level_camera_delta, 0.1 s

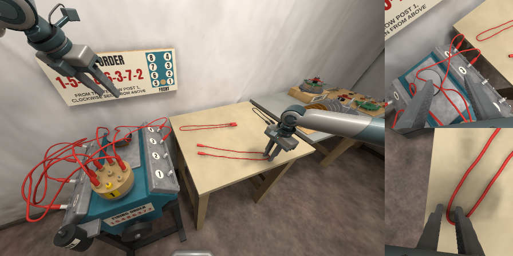R 393 551 421, 0 100 0, -35 0 94, 22. L -301 205 438, 10 88 47, 98 0 -20, 56. Base. Head 0 40. Camera 573, 0 65 76, 100 0 0

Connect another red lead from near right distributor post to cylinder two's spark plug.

R501505500500500500500 L500500500 B500500500 E500500
